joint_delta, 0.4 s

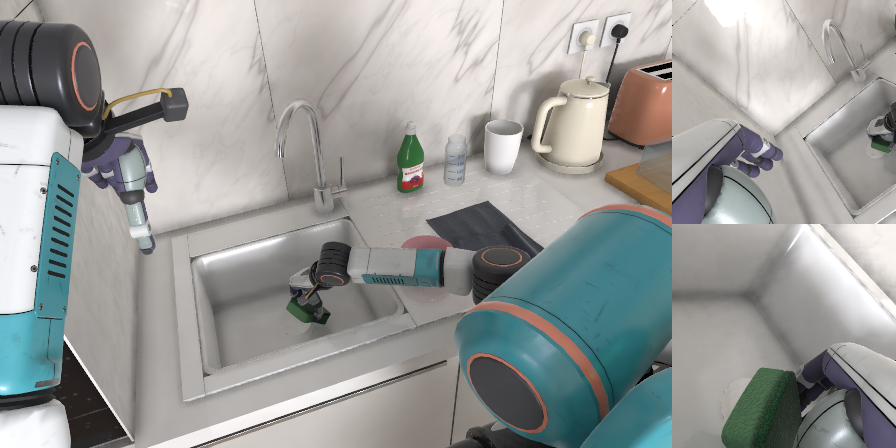R joints 82 -9 -88 47 55 -53 39, 661 198 822, 0 0 -100, 90 43 0, 49, tips 16 13 123, 21 78 123, 4 76 123, -13 71 120, -27 72 108. L joints 16 125 34 87 120 -95 16, 362 401 1363, 0 0 -100, -100 0 0, 93, tips 15 10 122, 21 -103 119, 4 -105 123, -13 -106 119, -28 -101 98. Torso joints 331. Camera -125 307 1653, 77 -20 -60, -31 -95 -9

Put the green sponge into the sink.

R456477494441478548484485t499507499i500497500m500497499r500499499l500501500 L499500500500500500500500
